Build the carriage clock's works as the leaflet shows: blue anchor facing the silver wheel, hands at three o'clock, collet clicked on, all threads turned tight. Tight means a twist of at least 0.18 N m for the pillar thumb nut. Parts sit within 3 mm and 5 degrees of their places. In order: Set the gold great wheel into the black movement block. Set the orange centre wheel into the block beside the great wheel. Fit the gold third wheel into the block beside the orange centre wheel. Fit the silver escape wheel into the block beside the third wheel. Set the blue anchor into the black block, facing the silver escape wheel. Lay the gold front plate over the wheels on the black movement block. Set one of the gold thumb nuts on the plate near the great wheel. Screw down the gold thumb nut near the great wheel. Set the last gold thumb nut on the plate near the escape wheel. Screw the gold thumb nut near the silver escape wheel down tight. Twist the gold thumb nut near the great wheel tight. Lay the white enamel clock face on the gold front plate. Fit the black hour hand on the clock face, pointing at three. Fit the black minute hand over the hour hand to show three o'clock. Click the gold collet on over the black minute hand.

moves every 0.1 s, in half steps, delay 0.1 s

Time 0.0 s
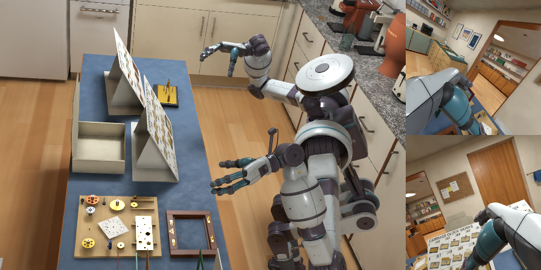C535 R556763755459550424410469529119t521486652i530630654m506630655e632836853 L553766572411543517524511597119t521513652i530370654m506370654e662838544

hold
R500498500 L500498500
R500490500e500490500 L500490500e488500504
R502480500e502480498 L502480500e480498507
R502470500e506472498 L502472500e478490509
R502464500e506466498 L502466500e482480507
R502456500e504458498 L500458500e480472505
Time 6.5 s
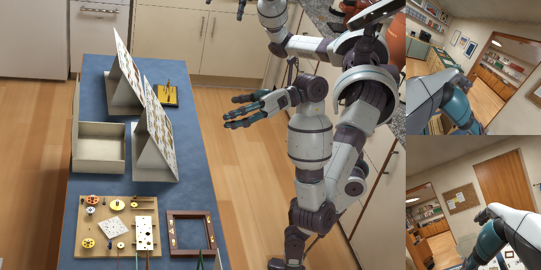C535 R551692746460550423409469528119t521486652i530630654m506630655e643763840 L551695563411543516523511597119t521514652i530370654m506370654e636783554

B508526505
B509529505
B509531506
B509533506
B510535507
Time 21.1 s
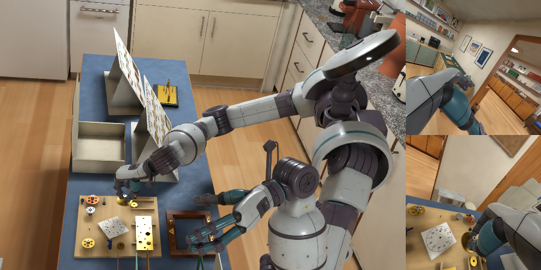C535 R476823592495600503408495538000t522545653i525571655m509555579e559786681 L525695448410543504509511599119t521514652i530370654m506370654e610783449

hold
R500470500
R500438500
R499406498e476462499
R501396502500500500500e472454501
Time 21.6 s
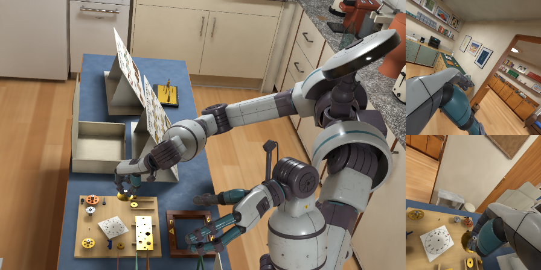C535 R476814592495600502408495538000t522545653i525571655m509555579e558785681 L525695448410543504509511599119t521514652i530370654m506370654e610783449

R504390517499500503500e476454515
R507396536502498506500e486458533
R513410561502496511500e502466558
R515420578501494513500e517472579
R517434594503492515500e532476594
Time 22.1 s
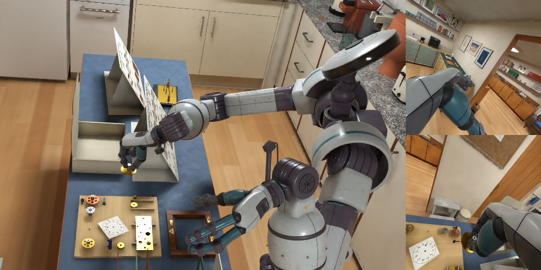C535 R478789601489599503407488536000t522545653i525571655m509555579e553774688 L525695448410543504510511599119t521514652i530370654m506370654e610783449

R519442597501492516500e539478598
R519444600501494516500e548478600
R519444597501494516500e553478597
R518442598502492518500e558474598
R520446599502492518500e564474597
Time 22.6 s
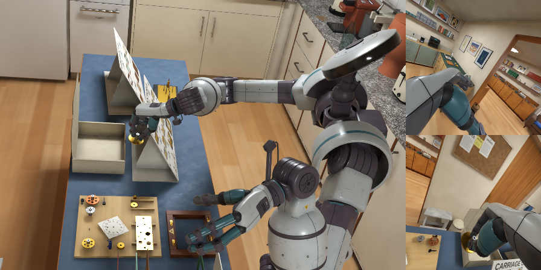C535 R481773626473596502408474529000t522545653i525571655m509555579e564768714 L525695448410543504510511599119t521514652i530370654m506370654e610783449

R519446600502494518500e572472594
R519446600503494515500e577468591
R518452602503494512500e582466587
R519464604504492509500e588466586
R517468608507494507500e592460581
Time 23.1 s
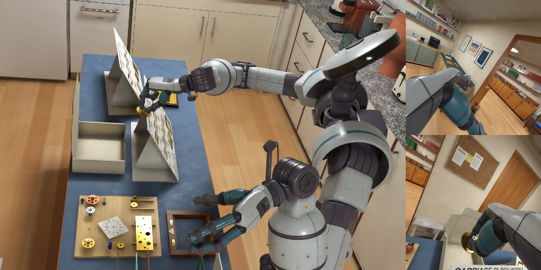C535 R485760652460592503411461523000t522545653i525571655m509555579e583761738 L525695448410543504510511599119t521514652i530370654m506370654e610783449

R516472611508494505500e594456573
R516480611510494501500e594454565
R518490610511496498500e593452559
R518486610511496498500
R518486610509496496500
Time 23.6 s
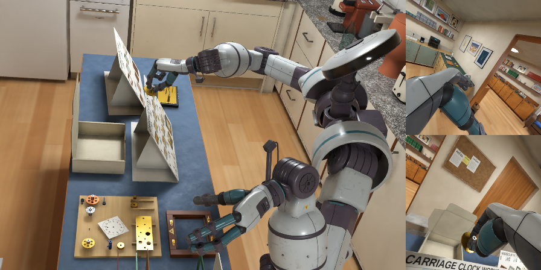C535 R489755681458590508411457515000t522545653i525571655m509555579e606749756 L525695448410543504510511599119t521514652i530370654m506370654e610783449

R517490612509496496500
R517490612511496498500
R517488612511494498500
R517488612511494498500
R518490610509496496500
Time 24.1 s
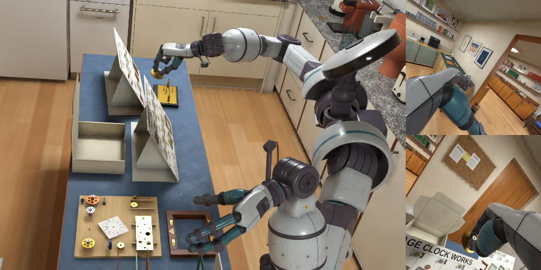C535 R494752714460590516409459506000t522545653i525571655m509555579e634733768 L525695448410543504510511599119t521514652i530370654m506370654e610783449

R518496610509496496500
R516506611507494496500
R515518609506494494500
R515534605502492492500
R514548600498492489500
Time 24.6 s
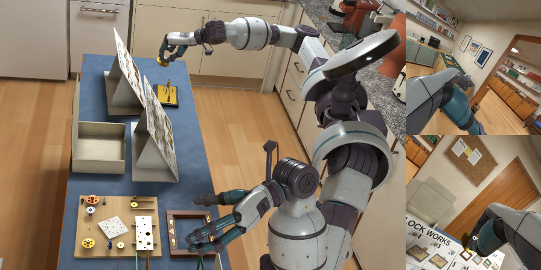C535 R497754739463591520407462499000t522545653i525571655m509555579e648724770 L525695448410543504510511599119t521514652i530370654m506370654e610783449

R512562597495492489500
R512568592495492489500
R510572589494492487500
R511572588494492487500
R510572586494492487500
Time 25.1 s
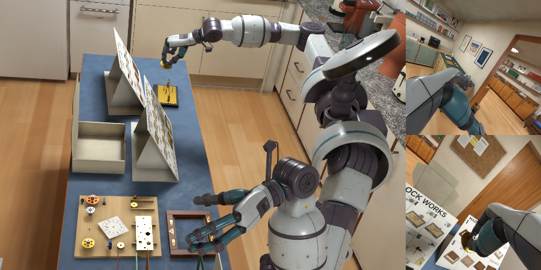C535 R501771763472595513404473493000t522545653i525571655m509555579e655720770 L525695448410543504510511599119t521514652i530370654m506370654e610783449

R511572588493492485500
R508572587493492485500
R510572589494492487500
R510574586494492487500
R512574585494492487500e459538495
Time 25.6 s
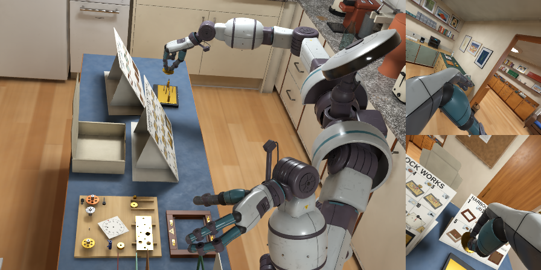C535 R504792788484599504402485486000t522545653i525571655m509555579e648728770 L525695448410543504510511599119t521514652i530370654m506370654e610783449

R509574577495492489500e455538493
R508572564498494489500
R505564537500496493500
R501552513
R501528502
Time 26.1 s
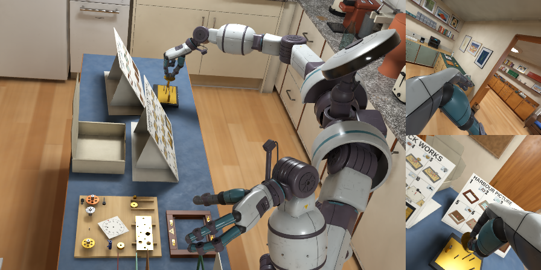C535 R505809801491600500402491482000t522545653i525571655m509555579e639736768 L525695448410543504510511599119t521514652i530370654m506370654e610783449

hold
R502498499500500500500
hold
hold
hold
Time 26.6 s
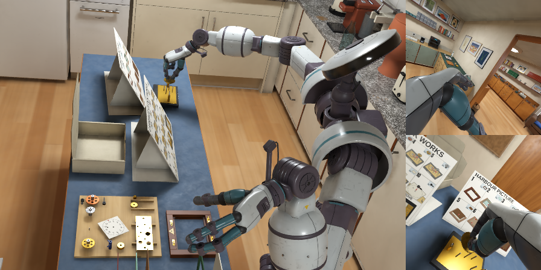C535 R506811801491600501402491482000t522545653i525571655m509555579e638738768 L525695448410543504509511599119t521514652i530370654m506370654e610783449

hold
R498498501
hold
hold
hold
R507514507
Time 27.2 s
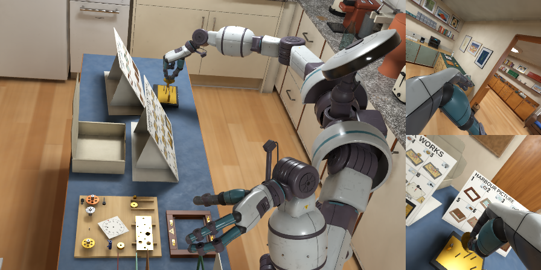C535 R505811801491600501402491482000t522545653i525571655m509555579e638738768 L525695448410543504509511599119t521514652i530370654m506370654e610783449

R513530513500502500500
R512540511
R505536504
R500522500
hold
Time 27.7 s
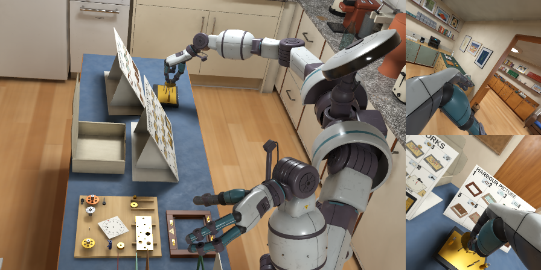C535 R507818803491600501402491483000t522545653i525571655m509555579e637740767 L525695448410543504509511599119t521514652i530370654m506370654e610783449

hold
hold
hold
R503504501
R503508501
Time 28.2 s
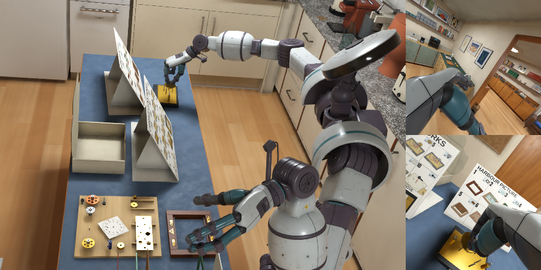C535 R507819803491600501402491483000t522545653i525571655m509555579e637741767 L525695448410543504509511599119t521514652i530370654m506370654e610783449

R502510499
R502510499
R502510499501500502500
R500510500
R500510500
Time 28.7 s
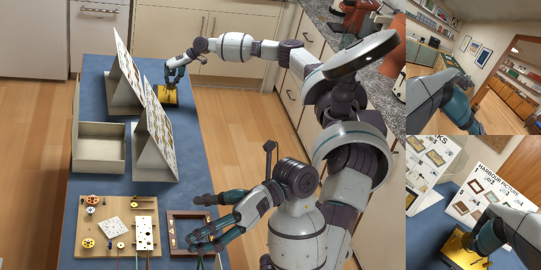C535 R508822803491600501402491482000t522545653i525571655m509555579e638741767 L525695448410543504509511599119t521514652i530370654m506370654e610783449

R500512500
R500512500
R500510500
R498506501
R497504499
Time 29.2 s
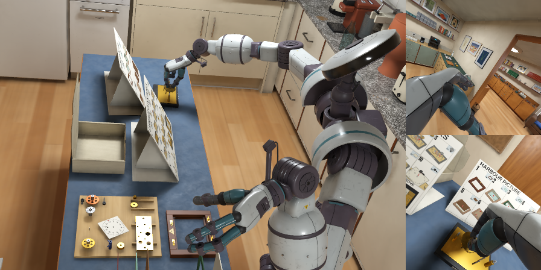C535 R508825803490600501402491483000t522545653i525571655m509555579e637743767 L525695448410543504509511599119t521514652i530370654m506370654e610783449

R497502499
R498502501
R498504501
R498506501
hold
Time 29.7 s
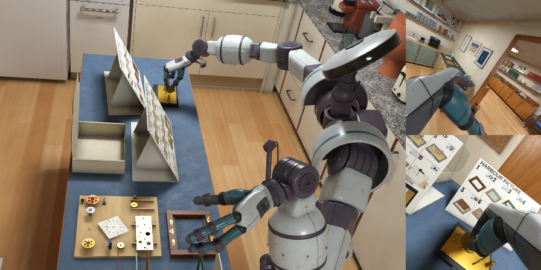C535 R507826804490600501402491482000t522545653i525571655m509555579e636744766 L525695448410543504509511599119t521514652i530370654m506370654e610783449

R500502500
R500506500
R500508500
R500510500
R500510500
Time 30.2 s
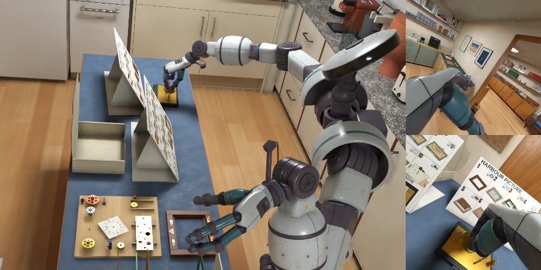C535 R507827804491600501402491482000t522545653i525571655m509555579e636744766 L525695448410543504509511599119t521514652i530370654m506370654e610783449

R500512500
R500512500
R499512498
R499512498
R498510501
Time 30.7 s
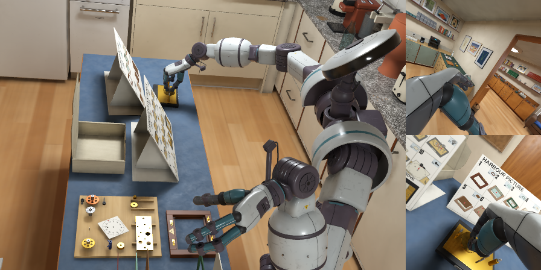C535 R507830804490600501402491482000t522544653i525571655m509555579e635746766 L525695448410543504509511599119t521514652i530370654m506370654e610783449

R498510501
R500510500
R500512500
R498512501
R498510501
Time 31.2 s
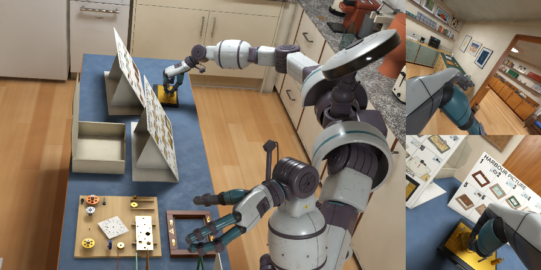C535 R507833803490600501402491482000t522544653i525571655m509555579e635747765 L525695448410543504509511599119t521514652i530370654m506370654e610783449

R500510500
R500508500
R498506501
R500500500
hold
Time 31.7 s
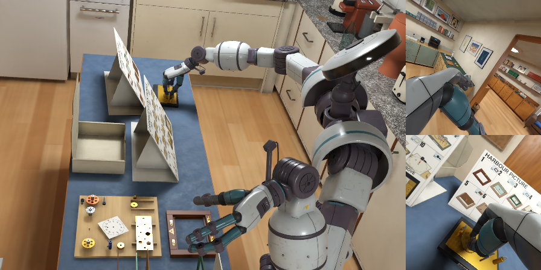C535 R507835804490600501402491483000t522544653i525571654m509555579e634749765 L525695448410543504509511599119t521514652i530370654m506370654e610783449

hold
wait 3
Rt501509498i501492498m500501499
Rt500503499i500497499m500501500
Rt500499500i500500499m500499500
R498502501i500501500m500499501
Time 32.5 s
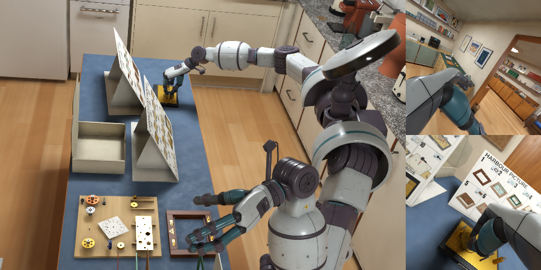C535 R507835804490600501402491482000t522544653i524572655m509556579e634748765 L525695448410543504509511599119t521514652i530370654m506370654e610783449

Rt500499500
Rt500499500i500501500
Rt500498500i500502500
Rt500497500
hold
hold
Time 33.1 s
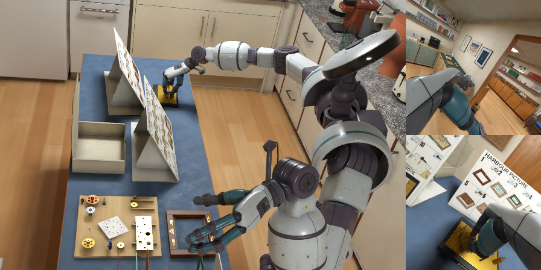C535 R507835804490600501402491482003t522542653i524574655m509555579e634749765 L525695448410543504509511599119t521514652i530370654m506370654e610783449

R500496500t500498500
R500474500t500498500
R500448500t500499500m500500502
R501430502i500501500m500497505
R503424501m500499508
R502416499t499500500i499501500m500500506
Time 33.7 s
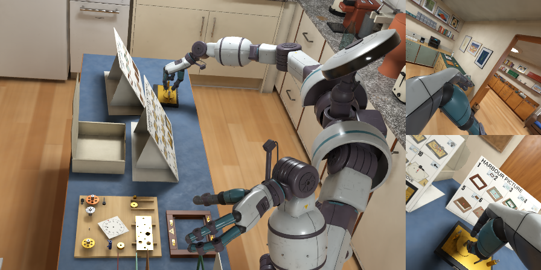C535 R507826804490600502402491483005t522539653i524575655m509554582e636744766 L525695448410543504509511599119t521514652i530370654m506370654e610783449

R500408496i499501500m500500504
R493408478499502503500m500500503
R486410456503504508500
R481416434505508511500m499500503
R479422419506510513500m499500503
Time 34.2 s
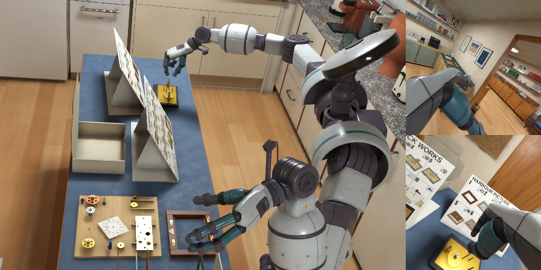C535 R506803799488599503402488484005t521539653i524576655m509553589e643734769 L525695448410543504509511599119t521514652i530370654m506370654e610783449

R476430411504510514500m500501502
R476430411505510516500m500501502
R476432411505510516500m500501501
R474430412505510516500
R475430414505512516500
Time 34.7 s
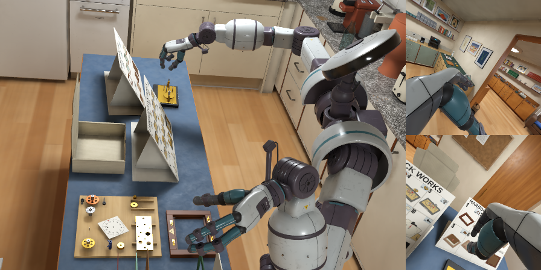C535 R499782775475596511403476493006t521539653i524576655m509554593e651724770 L525695448410543504509511599119t521514652i530370654m506370654e610783449

R474430412507512515500
R476432411507510515500
R476434411504510514500
R475440409503512512500
R470448405501512513500e455528496
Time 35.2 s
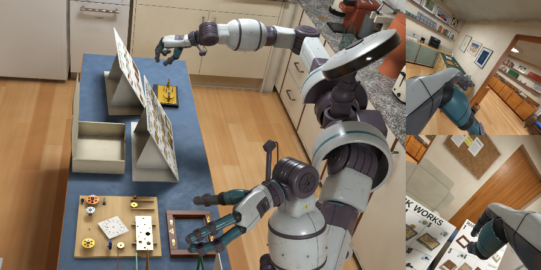C535 R493766755465592518406465501006t521539653i524576655m508554593e649725770 L525695448410543504509511599119t521514652i530370654m506370654e610783449

R468466399498510511500e444536493
R465480394495508508500e431544489
R466496391491508504500
R464498392489510505500
R465504394488510503500
